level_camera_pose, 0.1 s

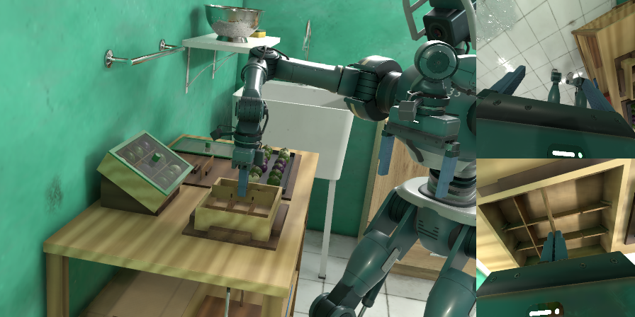R 55 478 1264, 0 100 0, 20 0 98, 2. L 333 288 892, 0 100 0, -61 0 79, 110. Base. Camera 1318, 3 30 95, 100 -9 0
R514620566500600500520500598002 L583572473500600500439500579110 B500500500

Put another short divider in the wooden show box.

R514621566500600500520500598000
